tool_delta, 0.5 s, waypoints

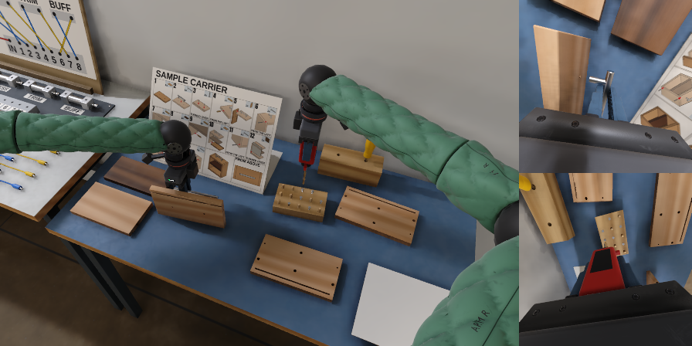R 130 717 689, -1 100 0, -25 0 -97, 42. L -215 868 670, 0 100 -3, 26 3 97, 11. Base. Camera 931, 0 76 65, 100 0 0

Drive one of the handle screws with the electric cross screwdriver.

R500499508500500500490 L499500500500500500489
